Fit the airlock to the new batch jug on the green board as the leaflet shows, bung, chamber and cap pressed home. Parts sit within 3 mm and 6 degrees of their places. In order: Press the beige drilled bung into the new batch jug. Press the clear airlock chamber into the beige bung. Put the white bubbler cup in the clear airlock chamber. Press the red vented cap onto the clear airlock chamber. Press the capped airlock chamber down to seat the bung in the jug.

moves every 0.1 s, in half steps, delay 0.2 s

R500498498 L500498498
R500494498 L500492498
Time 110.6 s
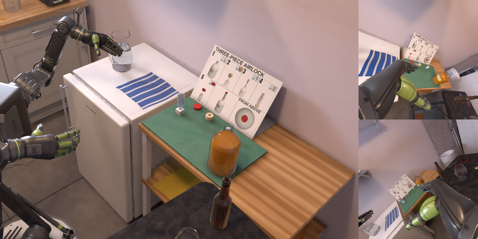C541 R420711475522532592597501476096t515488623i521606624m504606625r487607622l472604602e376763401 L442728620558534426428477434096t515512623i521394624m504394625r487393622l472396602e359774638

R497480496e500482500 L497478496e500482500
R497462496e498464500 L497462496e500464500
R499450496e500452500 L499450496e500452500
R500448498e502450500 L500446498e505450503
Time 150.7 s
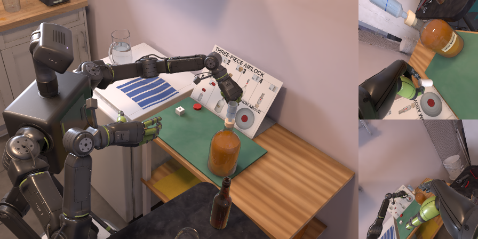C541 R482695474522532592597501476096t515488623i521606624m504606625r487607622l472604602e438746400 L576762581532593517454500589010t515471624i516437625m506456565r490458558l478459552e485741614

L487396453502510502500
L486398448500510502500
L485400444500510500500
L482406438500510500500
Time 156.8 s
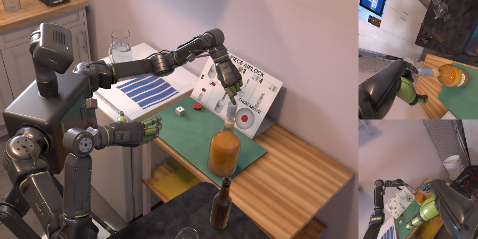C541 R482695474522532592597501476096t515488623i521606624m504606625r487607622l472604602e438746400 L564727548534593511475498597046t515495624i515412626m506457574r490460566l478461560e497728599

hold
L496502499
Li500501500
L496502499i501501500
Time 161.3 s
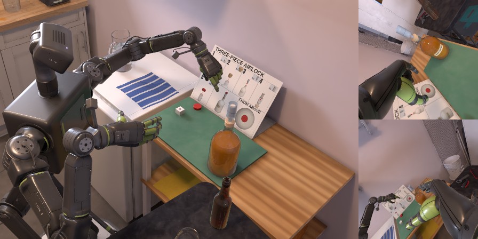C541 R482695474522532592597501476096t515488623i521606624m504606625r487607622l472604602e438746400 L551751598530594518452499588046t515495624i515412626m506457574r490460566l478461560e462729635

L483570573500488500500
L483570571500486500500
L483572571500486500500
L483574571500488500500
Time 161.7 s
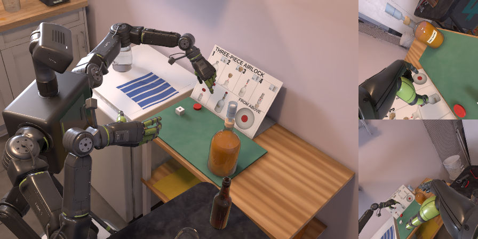C541 R482695474522532592597501476096t515488623i521606624m504606625r487607622l472604602e438746400 L548766614528594520444499583046t515495624i515412626m506457574r490460566l478461560e450715640

L482578570498488500500
L486580563498488500500
L488582552500488500500
L488582542502490500500
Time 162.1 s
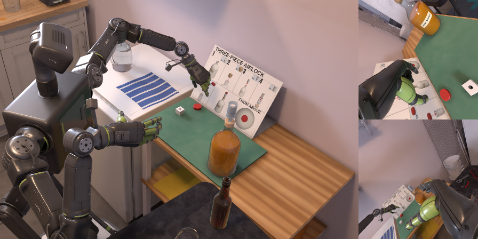C541 R482695474522532592597501476096t515488623i521606624m504606625r487607622l472604602e438746400 L545781628526594521437500578046t515495624i515412626m506457574r490460566l478461560e448713640

L490568526502494500500
L494548511
L496524501
hold
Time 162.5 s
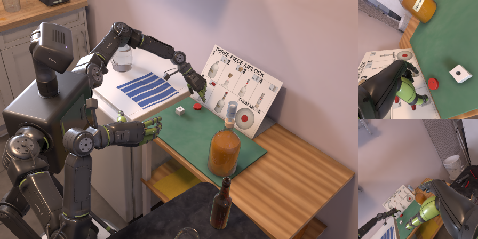C541 R482695474522532592597501476096t515488623i521606624m504606625r487607622l472604602e438746400 L543798636525594523433499574046t515495624i515412626m506457574r490460566l478461560e450718640

hold
L498496498
hold
hold
hold
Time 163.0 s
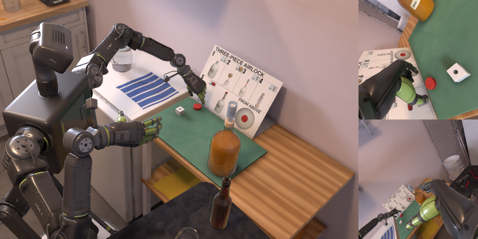C541 R482695474522532592597501476096t515488623i521606624m504606625r487607622l472604602e438746400 L543800636525594523433499574046t515495624i515412626m506457574r490460566l478461560e451719640

hold
hold
L497494496
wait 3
L500512500t500494500i500504500
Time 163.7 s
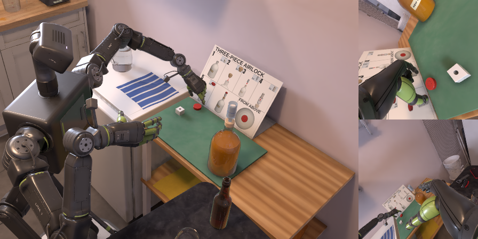C541 R482695474522532592597501476096t515488623i521606624m504606625r487607622l472604602e438746400 L543799636525594523433499574046t515495624i515412626m506457574r490460566l478461560e450719640

L502528500
L502538500
L500536500t500496500i500504500
L498532498i500503500
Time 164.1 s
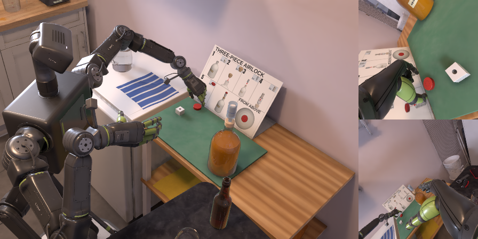C541 R482695474522532592597501476096t515488623i521606624m504606625r487607622l472604602e438746400 L544805636525594523433499574039t515490624i515415626m506457574r490460566l478461560e452723640

L498526498500498498500t501486499i501513499m500500498r500499498l501500498
L498514498t500497500i500504500m499500500r500500499l501500500
L498504498500500500500t501486499i501514498m500500498r500500498l500499498
Lt500506500i499495500m500500501r500500501l500500501
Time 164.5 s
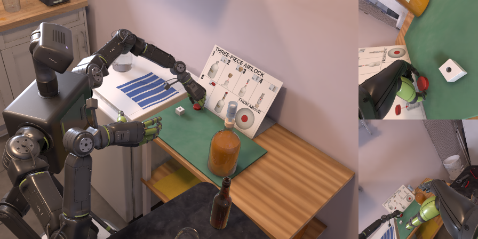C541 R482695474522532592597501476096t515488623i521606624m504606625r487607622l472604602e438746400 L544811636525594523432500574025t515481624i516425625m506457573r490460565l479461559e454726639

L498496498
Lt500508500i499492500
Li500496500
Lt500494500i500505500
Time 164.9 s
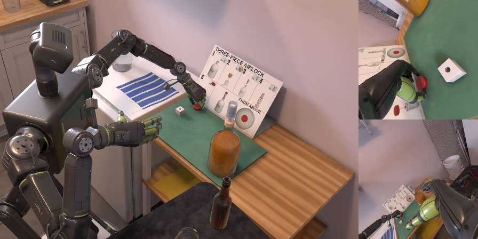C541 R482695474522532592597501476096t515488623i521606624m504606625r487607622l472604602e438746400 L544811636525594523433500574032t515486624i515420625m506457574r490460566l479461559e454726639

L498498498t500493500i500505500
L500498498i500505500
Lt500496500i500505500
Lt500497500
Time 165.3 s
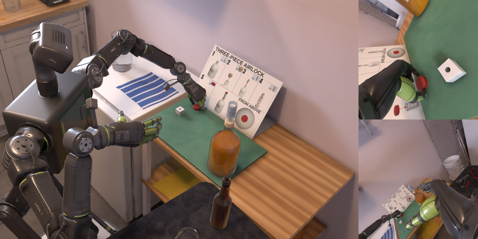C541 R482695474522532592597501476096t515488623i521606624m504606625r487607622l472604602e438746400 L544811636525594523433500574027t515482624i515424625m506457574r490460566l479461560e454726639

Li500504500
Lt500497500i501504500
Lt501487497i502514497m500500498r500500498l500499498
Lt502477494i503522494m500500497r500500497l501500497
L498486498t502475493i503524493m500500497
L498472498t502475493i503525493m500500497r500500497l501500497
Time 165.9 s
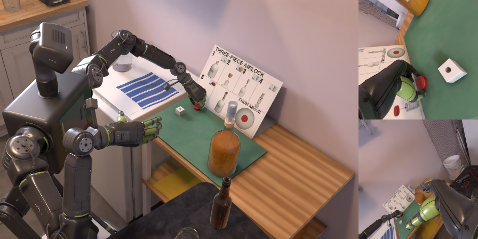C541 R482695474522532592597501476096t515488623i521606624m504606625r487607622l472604602e438746400 L544811636525594523433500574021t516479624i516428625m506456572r490460564l479460558e454726639

L498458498m500500497r500500497
L496454499m500500497l500500498
L498456498m500500497r500500497l500500498
L498466498
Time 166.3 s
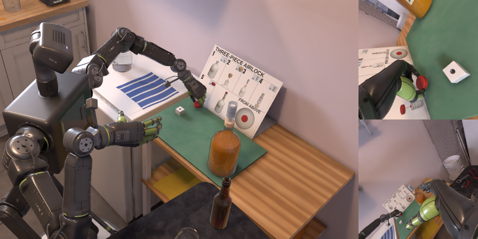C541 R482695474522532592597501476096t515488623i521606624m504606625r487607622l472604602e438746400 L544804636525594523433500574021t516478624i517428625m506456569r490460561l479461555e452722640

L498480498m500500497r500499497l500499498
hold
Lm500500497l500499498
Lm500499498r499499498
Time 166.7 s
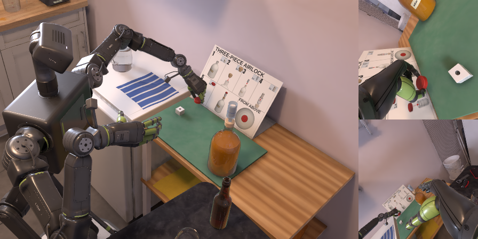C541 R482695474522532592597501476096t515488623i521606624m504606625r487607622l472604602e438746400 L544800636525594523433500574021t516478624i517428625m506456565r491459558l479460553e451720640

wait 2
L497474496500502500500t503475493m500499499r500498499l500499499
L499450494
L500422484500506500500
L502406471500510500500
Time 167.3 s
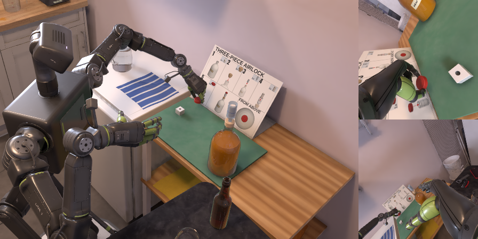C541 R482695474522532592597501476096t515488623i521606624m504606625r487607622l472604602e438746400 L544798636525594523433500574021t516478624i517428625m506455563r490458556l478459551e451720640

L504394461500512498500
L507396452500512500500
L510400446500512500500
L511404440500512500500
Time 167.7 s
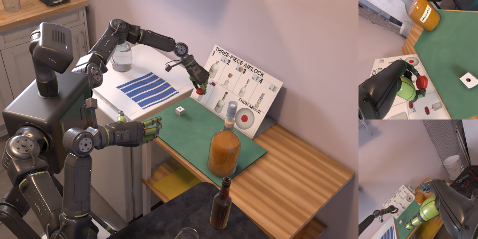C541 R482695474522532592597501476096t515488623i521606624m504606625r487607622l472604602e438746400 L546777629527594521439500579022t516478624i517428625m506455563r490457556l478458551e447713641

L512408433498512500500
L511410429498512500500
L513416425500512500500
L514418421500512498500e578572468
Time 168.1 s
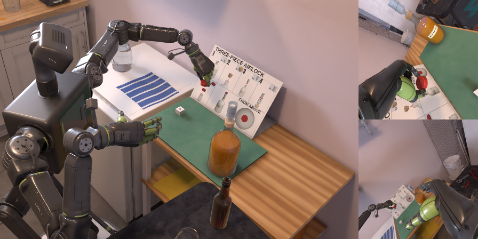C541 R482695474522532592597501476096t515488623i521606624m504606625r487607622l472604602e438746400 L549757616528594518446500584022t516478624i517428625m506455563r490457556l478458551e452719640

L516424419500512500500e588556452
L515426415500512500500
L516432408500512500500
L516436406500512500500
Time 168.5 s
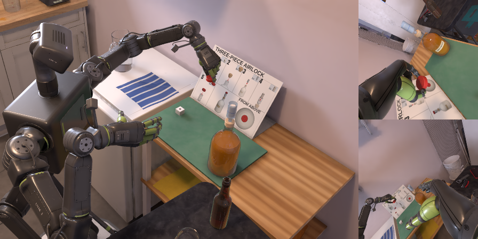C541 R482695474522532592597501476096t515488623i521606624m504606625r487607622l472604602e438746400 L553740599530594515453501589022t516478624i517428625m506455563r490457556l478458551e470731630

L515440404500512500500
L517444402500512498500
L517450400500512498500
L519454400500512498500
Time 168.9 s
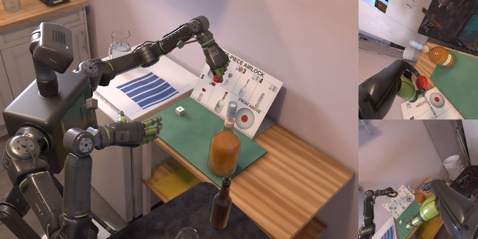C541 R482695474522532592597501476096t515488623i521606624m504606625r487607622l472604602e438746400 L557727578531594512461501592022t516478624i517428625m506455563r490457556l478458551e487730616

L521460398500512498500
L520466394500512500500
L518474394500510500500
L517484400500508498500
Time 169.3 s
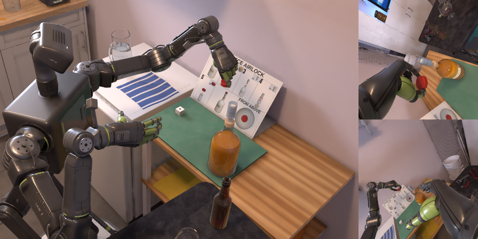C541 R482695474522532592597501476096t515488623i521606624m504606625r487607622l472604602e438746400 L562718556533594509470501595022t516478624i517428625m506455563r490457556l478458551e497724599

L511506429500506498500t504475493i502524493
L504522463
L500518490
L498506500
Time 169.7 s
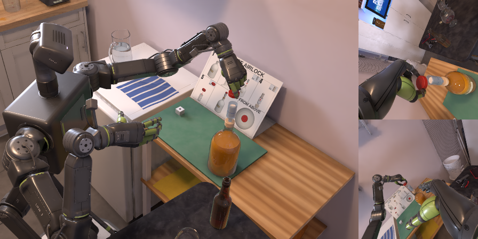C541 R482695473522532592597501476096t515488623i521606624m504606625r487607622l472604602e438746400 L566717539533594508475501597022t516478624i517428625m506455563r490457556l478458551e501721589

hold
hold
hold
L498500498502500500500t500475493
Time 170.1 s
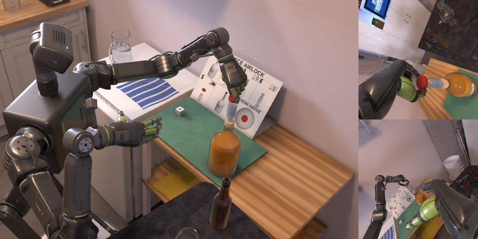C541 R482695474522532592597501476096t515488623i521606624m504606625r487607622l472604602e438746400 L566720538533594507475501597022t519478624i516428625m506455563r490457556l478458551e501723589

L498504498506500499500
L496512499506500499500
L496520499504500499500
L496522501
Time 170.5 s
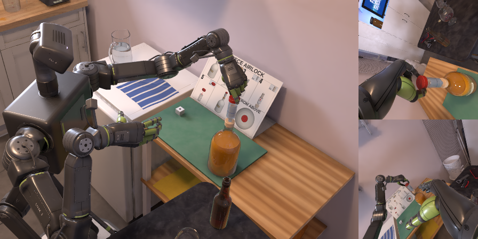C541 R482695474522532592597501476096t515488623i521606624m504606625r487607622l472604602e438746400 L566721537534594510475498597022t518478624i516428625m506455563r490457556l478458551e502724589

L496518501502500500500
hold
L498500498
hold
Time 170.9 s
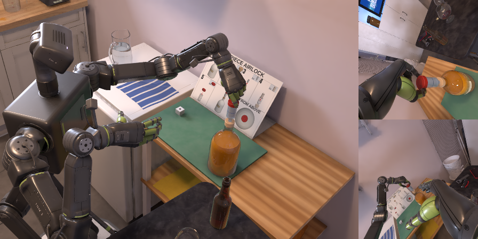C541 R482695474522532592597501476096t515488623i521606624m504606625r487607622l472604602e438746400 L566725537534593512475497597022t517478624i516428625m506455563r490457556l478458551e501726590

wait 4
L496498503
hold
hold
hold
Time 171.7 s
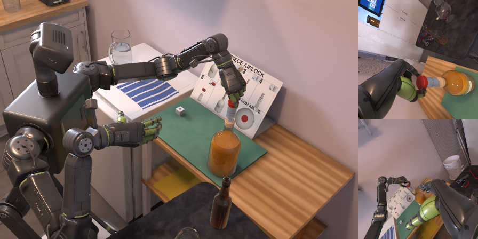C541 R482695474522532592597501476096t515488623i521606624m504606625r487607622l472604602e438746400 L566725537534593512475497597022t517478624i516428625m506455563r490457556l478458551e501726590

L498508500t500476493
L498516500
L498518502
L501518504
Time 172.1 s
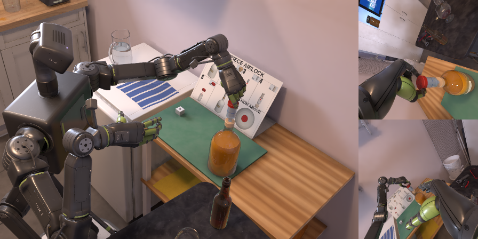C541 R482695474522532592597501476096t515488623i521606624m504606625r487607622l472604602e438746400 L566727537534593511475497597021t517478624i516428625m506455563r490457556l478458551e501727590

hold
L503514504
L503514504
hold
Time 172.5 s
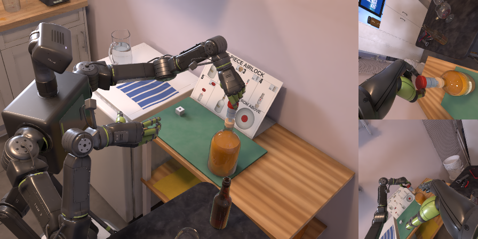C541 R482695473522532592597501476096t515488623i521606624m504606625r487607622l472604602e438746400 L566727537535593511475498597021t515477624i516428625m506455563r490457556l478458551e501728591

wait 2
L500508502
L498502502
L498502502
L498502502
hold
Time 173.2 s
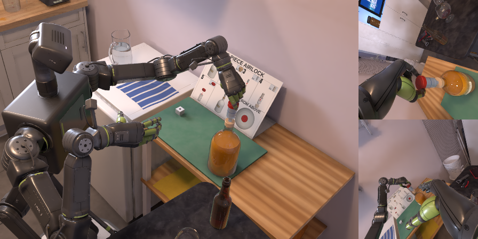C541 R482695474522532592597501476096t515488623i521606624m504606625r487607622l472604602e438746400 L566727537534593511475498597021t515477624i516428625m506455563r490457556l478458551e501728590

hold
L498500502t502483496i501518495
Lt502488498i501514497
L498500500t501491499i500510498
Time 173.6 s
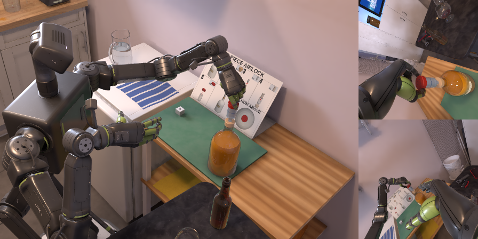C541 R482695474522532592597501476096t515488623i521606624m504606625r487607622l472604602e438746400 L566727537534593511475498597021t516478624i516428625m506455563r490457556l478458551e501728590

Lt500494499i501507499
L498498500t500498500i501502500l500500501
L498494502t499500500i501500500m500501504r500501503l501501503
Lm500502506r500502505l501502505
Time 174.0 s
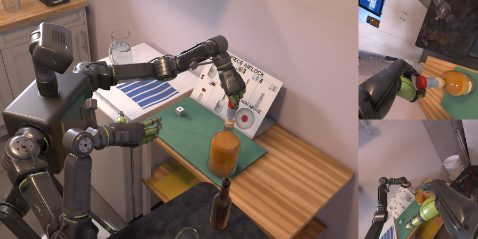C541 R482695474522532592597501476096t515488623i521606624m504606625r487607622l472604602e438746400 L566727537534593511475497597023t516479624i515427625m506455563r490457556l478458551e501727590

L496494501i500501500m500501507r500502506l501502505
hold
Lm500500503r500501503l500500502
Lm500500502
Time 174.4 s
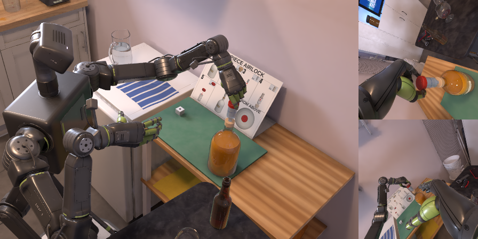C541 R482695474522532592597501476096t515488623i521606624m504606625r487607622l472604602e438746400 L566726538534593512475497597024t515480624i515426625m506456569r490459562l479461556e501727590

Lt500498500l500500501
Lm500500501r500500501
hold
hold
L498498500
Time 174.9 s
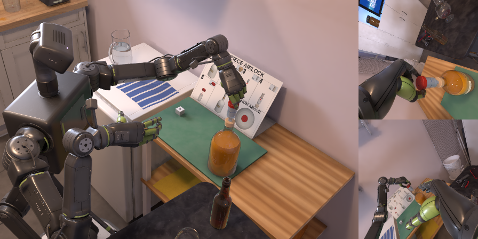C541 R482695474522532592597501476096t515488623i521606624m504606625r487607622l472604602e438746400 L566726538534593512475497597024t515480625i515426625m506456572r490459564l478461557e501727590

L498500500
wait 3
Lt500499500i500501500
Lt499500500i500501500
Lt500502500i500498500
Lt500505500i500495500
Lt500509500i500491500m500500501
Li500493500m500500502r500500501l500500501
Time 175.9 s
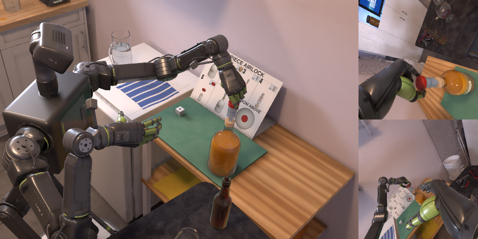C541 R482695474522532592597501476096t515488623i521606624m504606625r487607622l472604602e438746400 L566727538534593512475497597025t515481625i515425626m506456572r490459564l478461557e501727590

Lt500505500i500496500r500500502l500500502
Lt500501500
Lm500500501
hold
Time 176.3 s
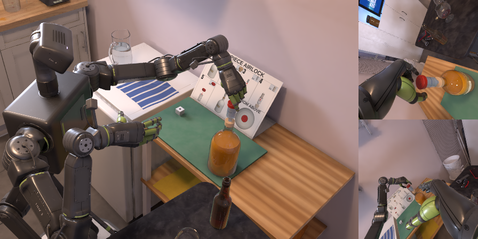C541 R482695474522532592597501476096t515488623i521606624m504606625r487607622l472604602e438746400 L566727538534593512475497597037t515489625i515418626m506457574r490459566l478461559e501727590

hold
L496506499
L494514499
L494518499
L494516501
L496508501
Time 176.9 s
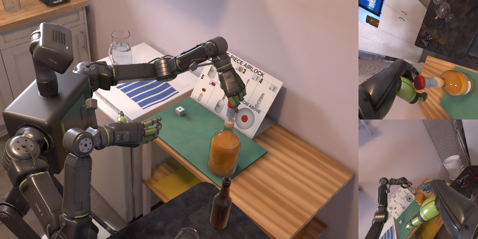C541 R482695474522532592597501476096t515488623i521606624m504606625r487607622l472604602e438746400 L566729537534593512475497597037t515489625i515418626m506457574r490459566l478461559e500729591

hold
L496498499
hold
Lt500496500i500505500
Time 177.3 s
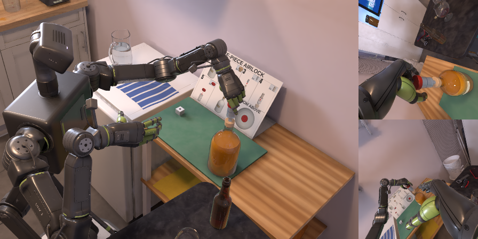C541 R482695474522532592597501476096t515488623i521606624m504606625r487607622l472604602e438746400 L566731537534593512475497597037t515489625i515418626m506457574r490459566l478461559e500730592

L498498500
Li500505500
Lt500496500i500505500
Lt500496500i500505500
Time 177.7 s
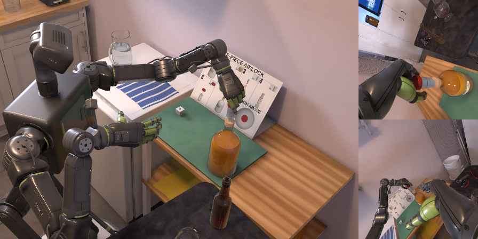C541 R482695474522532592597501476096t515488623i521606624m504606625r487607622l472604602e438746400 L566731537534593512475497597031t515485625i515422626m506457574r490459566l478461559e500730592

Lt500496500i500506500
Lt500496500i500506500
Lt500495500i500506500
Lt500495500i500506500
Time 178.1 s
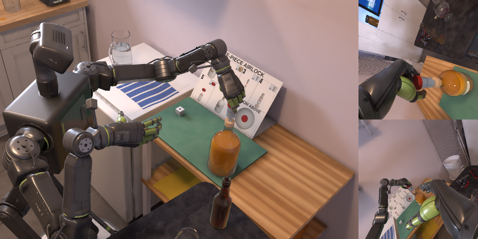C541 R482695474522532592597501476096t515488623i521606624m504606625r487607622l472604602e438746400 L566731537534593512475497597025t515482625i515427626m506457574r490459566l478461559e500730592

Lt500495500i500503500
Lt500491498i501510498m500500499r500500499
Lt501482495i503519494m500500497r500500497l501500498
Lt502475492i504527490
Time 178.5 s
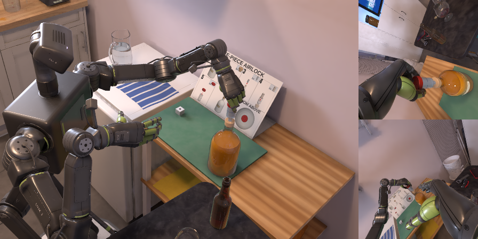C541 R482695474522532592597501476096t515488623i521606624m504606625r487607622l472604602e438746400 L566731537534593512475497597020t515478625i515430626m506457574r490459566l478461559e500730592

L498494500m500500497r500500497l501499497
L496490501t502475492i504527490m500500497r500500497
L496488501t501475493m500500497l500500498
L496488501m500500497r500500497l500500498
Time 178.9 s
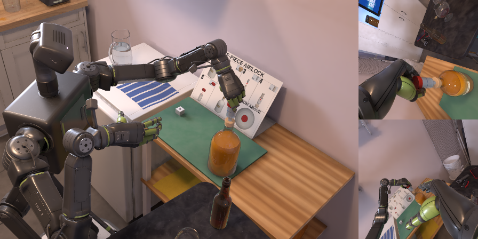C541 R482695474522532592597501476096t515488623i521606624m504606625r487607622l472604602e438746400 L566730537534593511475497597017t516476624i515432625m506456570r490459562l479460556e500730591

L496490501
Lm500500497r500499497l500499498
hold
Lm500500497r500499498l500499498
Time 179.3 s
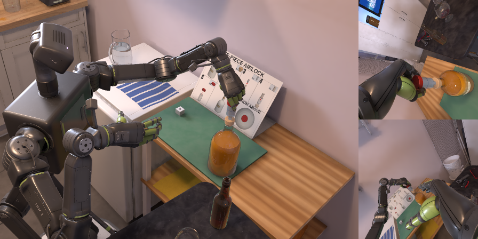C541 R482695474522532592597501476096t515488623i521606624m504606625r487607622l472604602e438746400 L565729537534593511475497597017t516476624i517432626m506456567r490459559l479460554e500729591

L498498500
L498506500m500499498r499499498l500499498
L498516500
L498518502
L498516502
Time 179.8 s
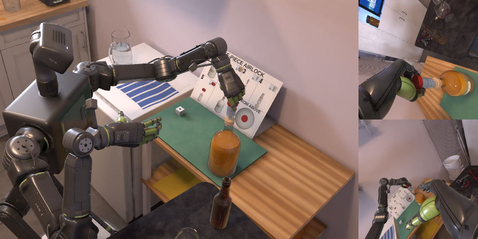C541 R482695474522532592597501476096t515488623i521606624m504606625r487607622l472604602e438746400 L566730537534593511475497597017t515476624i517432626m506456564r490458557l478458552e500730592

L498518502t503476493r500499500e495506509
L501520504
L501518504
hold
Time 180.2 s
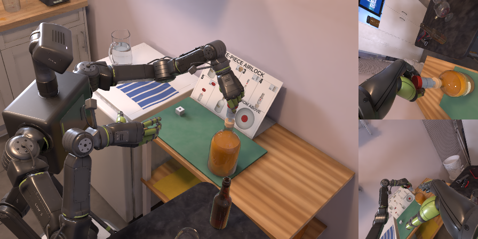C541 R482695474522532592597501476096t515488623i521606624m504606625r487607622l472604602e438746400 L566732537535593511475498597017t514476624i517432625m506455563r490458556l478458551e500731593

Lt505476493i502526491
L499518504
hold
hold
L501508504t507475493
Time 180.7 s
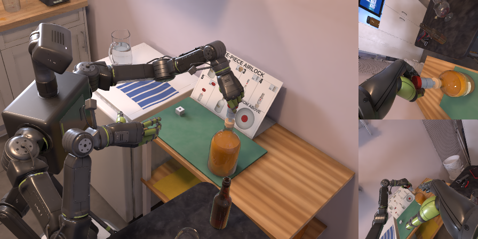C541 R482695473522532592597501476096t515488623i521606624m504606625r487607622l472604602e438746400 L566732537535593511475498597017t513476624i515432625m506455563r490457556l478458551e500731593

L499500504
L498500502
hold
hold
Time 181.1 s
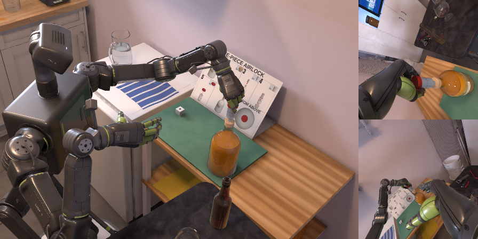C541 R483695473522532592597501476096t515488623i521606624m504606625r487607622l472604602e438746400 L566732537534593511475497597017t515476624i515432625m506455563r490457556l478458551e500730592

hold
hold
hold
L496498501t503482495i503520494m500499499
